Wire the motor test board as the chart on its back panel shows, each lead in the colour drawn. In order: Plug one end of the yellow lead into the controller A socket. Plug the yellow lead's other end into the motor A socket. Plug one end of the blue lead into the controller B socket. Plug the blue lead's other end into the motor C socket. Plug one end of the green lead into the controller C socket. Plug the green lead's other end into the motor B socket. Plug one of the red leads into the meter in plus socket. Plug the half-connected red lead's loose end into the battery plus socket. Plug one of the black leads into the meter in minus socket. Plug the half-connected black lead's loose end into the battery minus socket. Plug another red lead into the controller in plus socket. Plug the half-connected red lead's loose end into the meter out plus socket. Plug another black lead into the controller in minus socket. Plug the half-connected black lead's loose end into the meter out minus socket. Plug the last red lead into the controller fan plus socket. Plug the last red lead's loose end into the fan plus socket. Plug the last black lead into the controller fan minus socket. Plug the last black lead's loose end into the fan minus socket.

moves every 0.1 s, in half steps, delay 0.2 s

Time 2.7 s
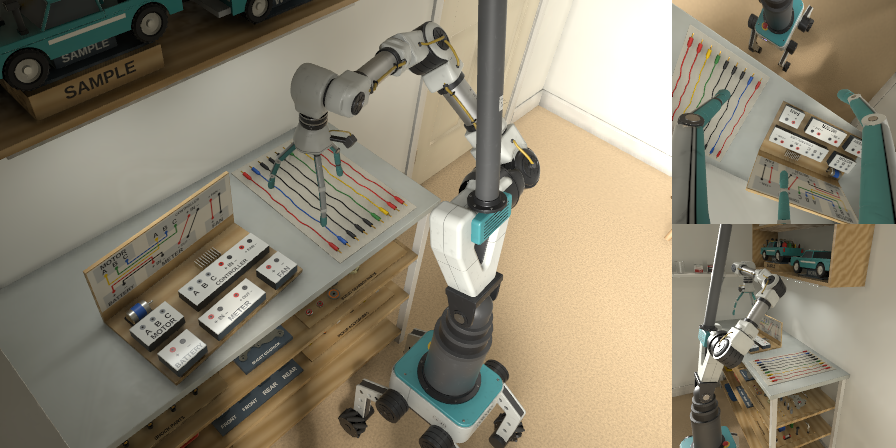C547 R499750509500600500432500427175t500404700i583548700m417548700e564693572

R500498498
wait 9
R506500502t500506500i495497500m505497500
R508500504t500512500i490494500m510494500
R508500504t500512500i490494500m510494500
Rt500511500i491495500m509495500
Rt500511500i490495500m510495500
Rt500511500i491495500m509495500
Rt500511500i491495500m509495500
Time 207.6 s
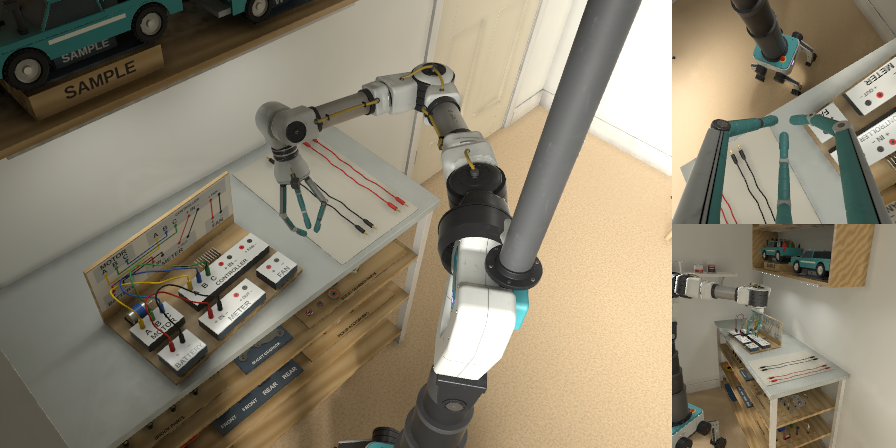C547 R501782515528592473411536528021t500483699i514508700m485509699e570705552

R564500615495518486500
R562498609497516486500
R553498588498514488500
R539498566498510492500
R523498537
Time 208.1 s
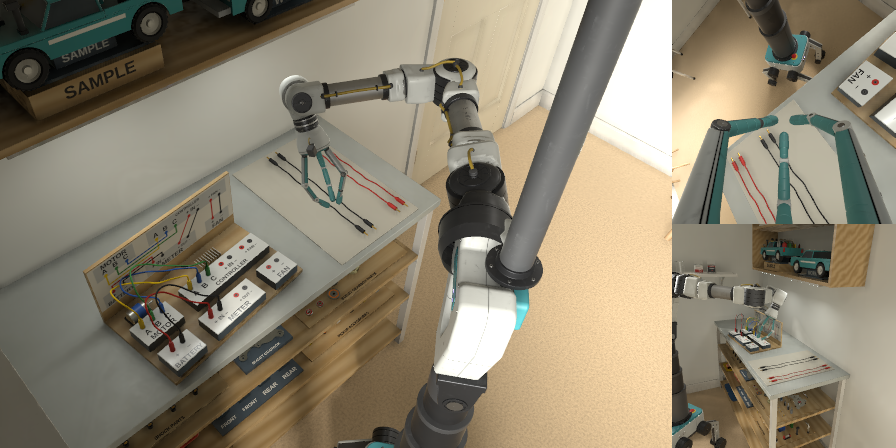C547 R515782539534587465420546538021t500483699i514508700m485509699e581703552

R509498514500502498500
hold
hold
hold
hold
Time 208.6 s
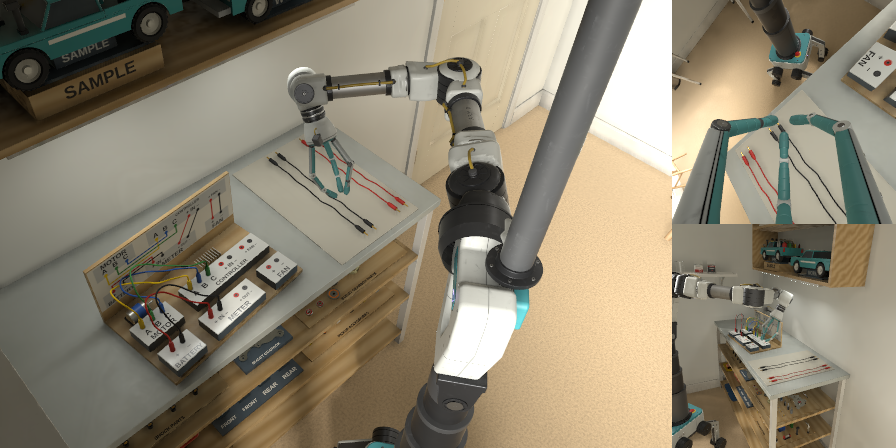C547 R517782543535586464422548539021t500483699i514508700m485509699e582702552

B498497500
B492489500
B484477499
R508500504 B477465498
B471456498
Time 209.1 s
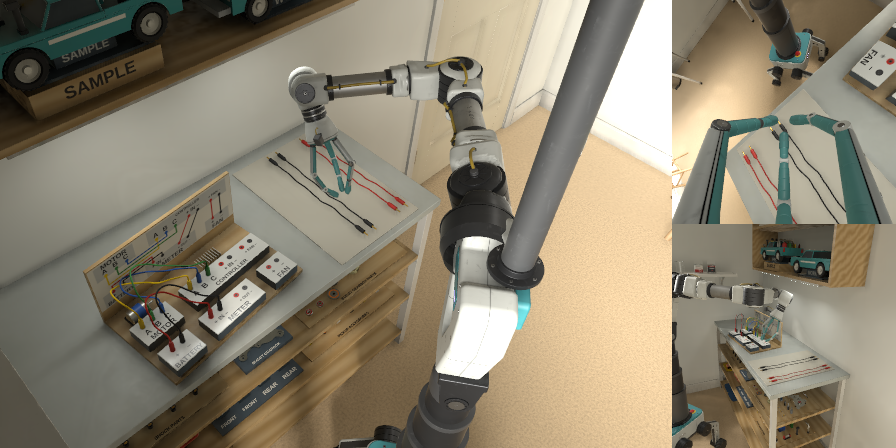C547 R521781545535587464422548539021t500483699i514508700m485509699e586703556

B466450498
B464449498
B466451498
B469457498
R496492488 B474465498
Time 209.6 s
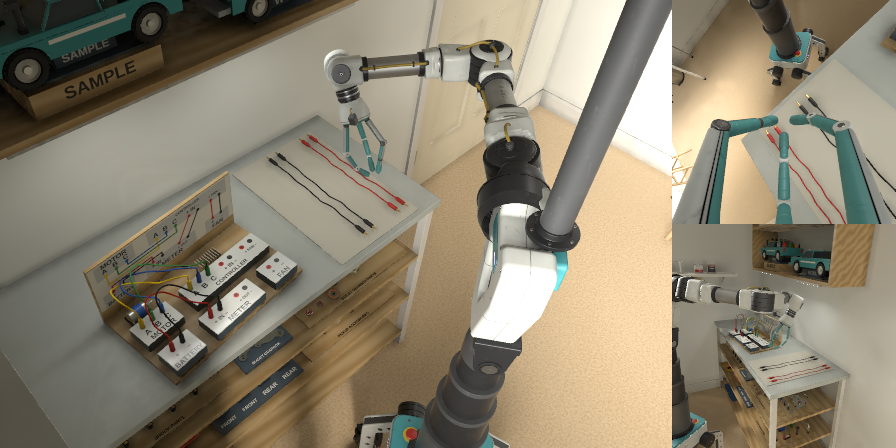C547 R544782570534586463422548540021t500483699i514508700m485509699e608703578

B481475498
B490486499
hold
hold
hold
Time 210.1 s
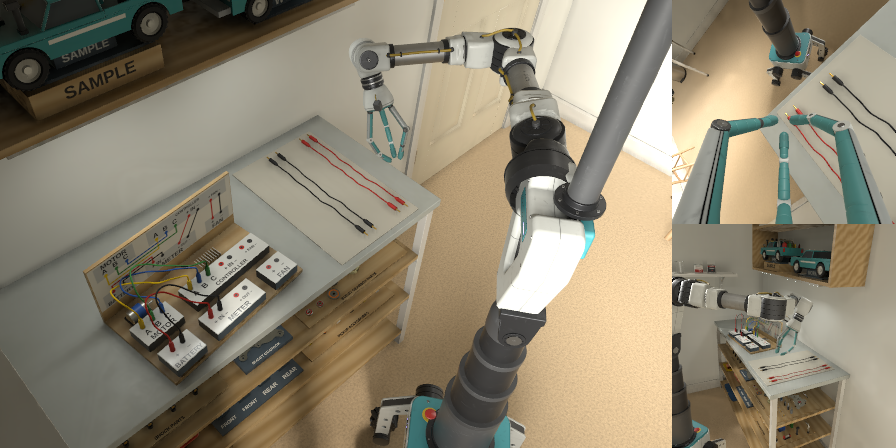C547 R555782580534586463422548540021t500483699i514508700m485509699e619702587

hold
hold
hold
hold
hold
